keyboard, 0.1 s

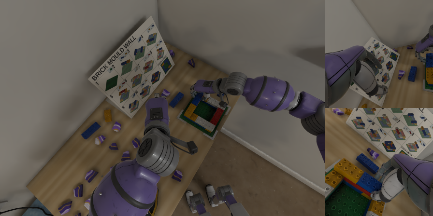R 166 695 323, 0 100 0, -86 0 50, 31, tips 15 21 124, 23 68 126, 5 67 126, -10 43 56. L -16 490 170, -2 97 26, 8 26 -96, 47, tips 15 -16 124, 24 -77 125, 6 -78 125, -10 -40 66. Base. Camera 769, -2 94 35, 100 2 0

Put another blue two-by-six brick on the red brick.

R> d4 r4 s3 e1 z10 thumb 0 -1 0 index 0 2 0 middle 1 2 0 ring 0 0 3
